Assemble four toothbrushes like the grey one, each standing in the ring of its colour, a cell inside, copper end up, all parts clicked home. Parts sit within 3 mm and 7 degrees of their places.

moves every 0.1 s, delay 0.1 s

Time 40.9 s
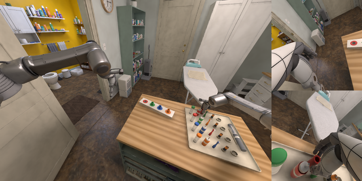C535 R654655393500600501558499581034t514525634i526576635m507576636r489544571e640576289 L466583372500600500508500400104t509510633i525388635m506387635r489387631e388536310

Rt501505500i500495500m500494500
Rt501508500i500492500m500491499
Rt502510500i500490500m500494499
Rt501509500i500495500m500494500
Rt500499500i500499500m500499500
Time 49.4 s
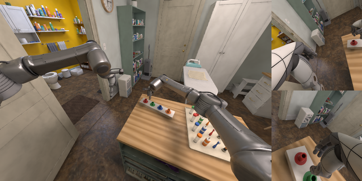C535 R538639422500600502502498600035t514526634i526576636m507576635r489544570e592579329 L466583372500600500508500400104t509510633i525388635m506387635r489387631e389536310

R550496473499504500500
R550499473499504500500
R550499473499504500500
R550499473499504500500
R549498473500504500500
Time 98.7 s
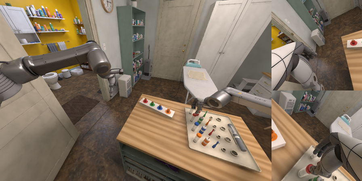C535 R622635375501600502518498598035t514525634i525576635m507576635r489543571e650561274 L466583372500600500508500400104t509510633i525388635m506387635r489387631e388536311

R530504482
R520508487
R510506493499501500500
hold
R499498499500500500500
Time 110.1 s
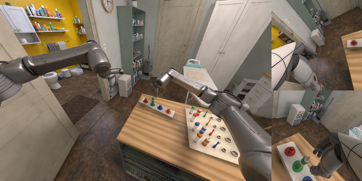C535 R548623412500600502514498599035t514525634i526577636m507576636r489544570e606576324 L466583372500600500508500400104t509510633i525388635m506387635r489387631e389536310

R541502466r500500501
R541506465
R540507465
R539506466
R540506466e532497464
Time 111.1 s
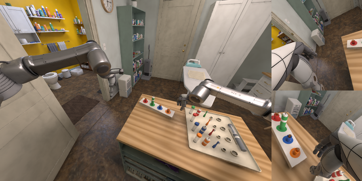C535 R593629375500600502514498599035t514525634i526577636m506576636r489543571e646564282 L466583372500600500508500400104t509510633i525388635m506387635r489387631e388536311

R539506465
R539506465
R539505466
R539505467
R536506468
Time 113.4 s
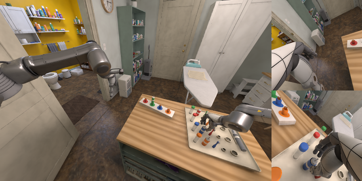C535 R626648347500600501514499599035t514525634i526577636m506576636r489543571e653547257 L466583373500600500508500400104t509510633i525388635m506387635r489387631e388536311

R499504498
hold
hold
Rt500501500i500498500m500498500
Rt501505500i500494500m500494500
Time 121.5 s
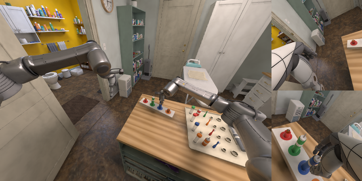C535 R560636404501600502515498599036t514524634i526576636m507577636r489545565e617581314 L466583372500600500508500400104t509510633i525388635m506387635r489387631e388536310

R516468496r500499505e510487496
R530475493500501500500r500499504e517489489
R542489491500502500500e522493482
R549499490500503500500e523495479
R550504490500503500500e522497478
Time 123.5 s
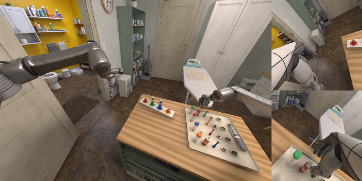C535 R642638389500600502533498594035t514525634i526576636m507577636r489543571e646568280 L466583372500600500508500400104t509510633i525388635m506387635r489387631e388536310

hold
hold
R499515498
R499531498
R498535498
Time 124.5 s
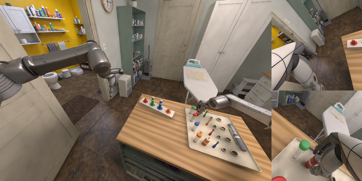C535 R642652389501600502533498594035t514525634i526576636m507577636r489543571e645576281 L466583372500600500508500400104t509510633i525388635m506387635r489387631e388536310

Rt500502500i500498500m500498500
Rt501505500i500494500m500494500
Rt501509500i500491500m500491500
Rt502510500i500489500m500489500
Rt501509500i500494500m500494500
Rt500501499i500498499m500499499
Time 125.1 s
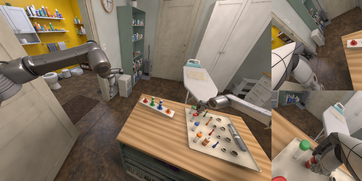C535 R642652389501600502533498594020t515531635i526567636m507568636r489543571e645576281 L466583372500600500508500400104t509510633i525388635m506387635r489387631e388536310

Rt501509497i499497498m500497497r500500499
Rt501516494i498493497m500493496r500500497
R499497499t502521493i498490497m499490496
R499488499t502519494r500500497
R498478499t501518494r500500497e501495500
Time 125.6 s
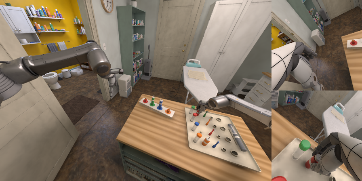C535 R642652389501600502533498594018t516533634i526567635m507568635r489544569e645576281 L466583372500600500508500400104t509510633i525388635m506387635r489387631e388536310

R497465499t501518494i498489496r500500497
R495456499t501518494r500500497
R489449502t501518495i498489497r500501497
R482447505t501519494i498490497r500501497
R474450508499499500500t501519494r500501497
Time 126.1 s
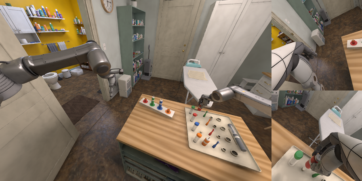C535 R639634390501600502533498594018t516533634i526567635m506567635r489544564e646567280 L466583372500600500508500400104t509510633i525388635m506387635r489387631e388536311

R467455510t501519494
R460462512t501519494r500501498
R454470514t501519494
R450478516t501519494r500502499
R448484517t501519494
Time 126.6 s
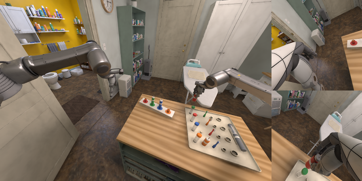C535 R621613396501600502533498594018t516533634i525567636m506567635r489545561e643561288 L466583372500600500508500400104t509510633i525388635m506387635r489387631e388536311

R447490517t501519494
R446493516500499500500t500519494
R445496516t500519494
R445499516t500519494e467510535
R446501517t500519494m501492497e464511534
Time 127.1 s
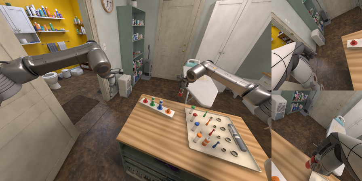C535 R593608405501600501532499595018t516533634i525567636m506567635r489547560e631563305 L466583372500600500508500400104t509510633i525388635m506387635r489387631e388536310

R446502517t500519494e462510532
R445501517501499500500t500519494
R446502516t500519494
R447502516t500519494m499492497
R447503516t500519494
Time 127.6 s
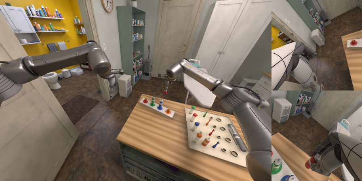C535 R562610416500600501531499595018t516533634i525567636m507567635r489547560e607567324 L466583372500600500508500400104t509510633i525388635m506387635r489387631e388536310

R447507516t500519494
R448512516t500519494
R452521515501499500500t500519494
R458529513t500519494e452517512
R469535509t499519494
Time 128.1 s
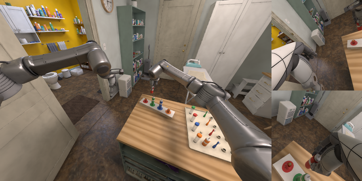C535 R535618426501600501531499595018t516533634i525567636m506566635r489547560e583570334 L466583372500600500508500400104t509510633i525388635m506387635r489387631e389536310

R480538505t499519494
R491532502t499519494
R498523500t499519494
R501512498t499519494
Rt499519494
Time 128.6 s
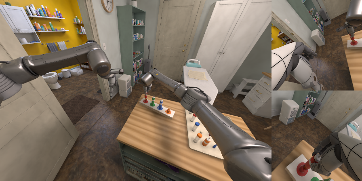C535 R527634428501600501531499595018t516533634i525567636m506566635r489547560e575577334 L466583372500600500508500400104t509510633i525388635m506387635r489387631e389536310

Rt499519494
Rt499519494
Rt499519494
Rt499519494
Rt499519494
R502498498t499519494
Rt499519494
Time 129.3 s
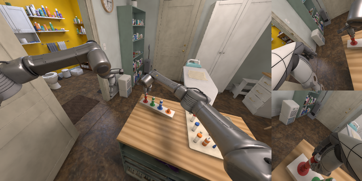C535 R527634428501600502531498595018t516533634i525567636m506566635r489547560e575577334 L466583372500600500508500400104t509510633i525388635m506387635r489387631e389536310

Rt498519494
Rt498519494
R500499499t498519494
Rt498519494
R499500498t498519494
R499502498t498519494
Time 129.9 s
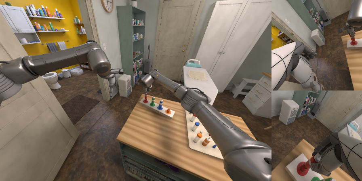C535 R528634428501600502531498595018t516533634i525567636m506566635r489547560e576577334 L466583372500600500508500400104t509510633i525388635m506387635r489387631e389536310

R500504498t498519494
R501505499t498519494m500493497
R501506499t498519494
R500505498t498519494
Rt498519494
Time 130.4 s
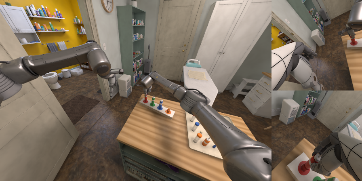C535 R528637428501600502531498595018t516533634i525567636m506566635r489547560e575578334 L466583372500600500508500400104t509510633i525388635m506387635r489387631e388536310

Rt498519494
Rt498519494
Rt497519494
R501500498t499526491i498486495m500490496
R502503498t499528489i498485494m500489495
R502507498t499529489i498484494m500488495
R501508498t499528489
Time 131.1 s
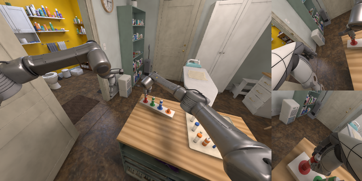C535 R528639428501600502531498595017t516533634i526566635m507566635r489547560e575579334 L466583372500600500508500400104t509510633i525388635m506387635r489387631e389536310

R501510497t499528489
R501512498t499528489
R501512499t499528489
R501512499t503528489m499486494
R501509498t503528489
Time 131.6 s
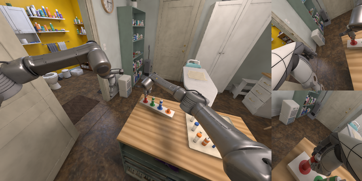C534 R528640429500600503530497595016t516534633i527566635m507566635r489547560e575580335 L466583372500600500508500400104t509510633i525388635m506387635r489387631e389536311

R501502498t503528489
R502496498t503528489
R501491498t503529489
R500489498t503529489i496485495
R500491497t503529489
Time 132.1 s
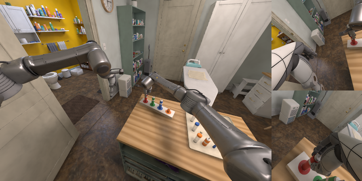C535 R528637428501600502531498595017t516533634i527566635m507566635r489547560e576578333 L466583372500600500508500400104t509510633i525388635m506387635r489387631e388536310

Rt503529489
Rt503529489
Rt503529489
R500502499t501515496i499492498m499493498
R500505498t500499500i500499500m500499500
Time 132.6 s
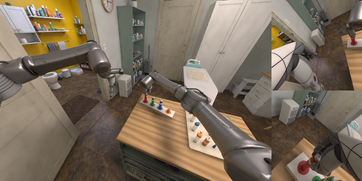C535 R528636428501600502531498595017t516533634i526567636m507566635r489547560e576578334 L466583372500600500508500400104t509510633i525388635m506387635r489387631e389536310

R500506498i500501500m500501500
R500503498
Rt500501500i500501500m500501500
Rt500500499i500501500m500501500
R501498499t499496499i499505499m500505499
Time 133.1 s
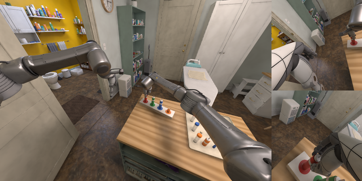C535 R528639428501600502531498595021t515531634i526568636m507568635r489547560e575579334 L466583372500600500508500400104t509510633i525388635m506387635r489387631e389536310

R501497499t499492499i499510499m500510499r500498505
R500490499t499493501i499508500r500497507
R500479498t499497501i500504501m500504501r500497507
R503467494t500501501r500499506e505490502
R509459488i500499500
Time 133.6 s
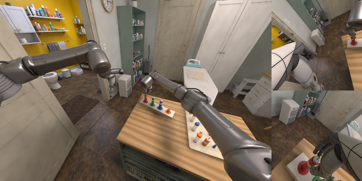C535 R528633428501600502531498595037t514524634i525577636m507577635r489544567e578575334 L466583372500600500508500400104t509510633i525388635m506387635r489387631e389536310

R519463478r500500503
R529475468
R536489460
R538499458
R538504457e545507476
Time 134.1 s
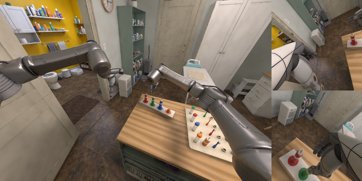C535 R541620413501600503530497595035t514525634i525576636m507577636r489543571e602572327 L466583372500600500508500400104t509510633i525388635m506387635r489387631e388536310

R537506458498501500500
R537507458
R537507457
R537507457
R537507457
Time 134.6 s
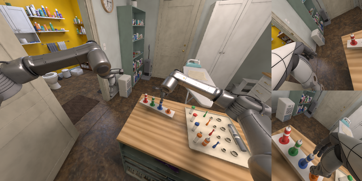C535 R558623393501600503531497595035t514525634i525576636m507577636r489543571e621573314 L466583372500600500508500400104t509510633i525388635m506387635r489387631e388536310

R537507457499501500500
R537507457
R537507457
R537506457
R537506458499501500500
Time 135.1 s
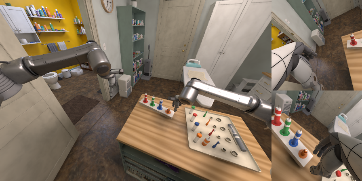C535 R578627371501600503532497595035t514525634i525576636m507577636r489543571e640567293 L466583372500600500508500400104t509510633i525388635m506387635r489387631e388536311

R537507458
R536507457
R536506457
R536506458
R536506458499501500500
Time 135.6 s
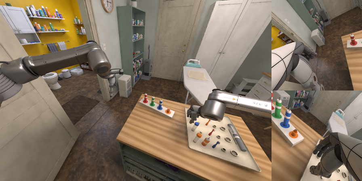C535 R598631349501600502533498594035t514525634i525576636m507577636r489543571e651551269 L466583372500600500508500400104t509510633i525388635m506387635r489387631e388536311

R534506459
R532506462
R526507469
R518511478
R510510487
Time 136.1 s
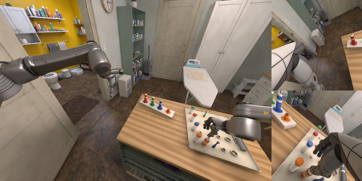C534 R615635329500600502533498594035t514525634i525576636m507577636r489543571e651530253 L466583373500600500508500400104t509510633i525388635m506387635r489387631e388536311

R504505494500501499500
hold
hold
R499498499500500500500
hold
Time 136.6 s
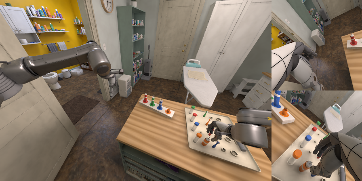C535 R618638326501600502534498594035t514525634i525576636m507577636r489543571e650529252 L466583373500600500508500400104t509510633i525388635m506387635r489387631e388536311

hold
R499516499
R499531499
R499535499
R499529499
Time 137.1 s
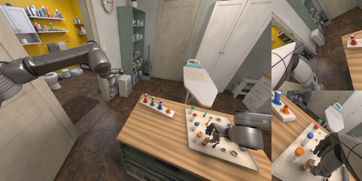C535 R618645326501600502534498594035t514525634i525576636m507577636r489543571e652535254 L466583373500600500508500400104t509510633i525388635m506387635r489387631e388536311

R499516498
hold
hold
hold
hold
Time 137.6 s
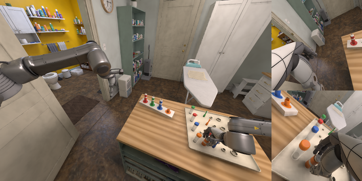C535 R618653326501600502534498594035t514525634i525576636m507577636r489543571e653542255 L466583373500600500508500400104t509510633i525388635m506387635r489387631e388536311

hold
R499499500
R498499500
hold
hold
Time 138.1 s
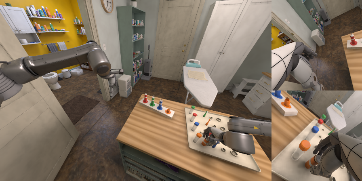C535 R618653326501600502534498594035t514525634i525576636m507577636r489543571e653542255 L466583373500600500508500400104t509510633i525388635m506387635r489387631e388536311

hold
Rt501504500i500496500m500496500
Rt501507500i500492500m500492500
R500499498t502510500i500489500m500490500
Ri500494500m500495500
Rt500506499i500498499m500497499
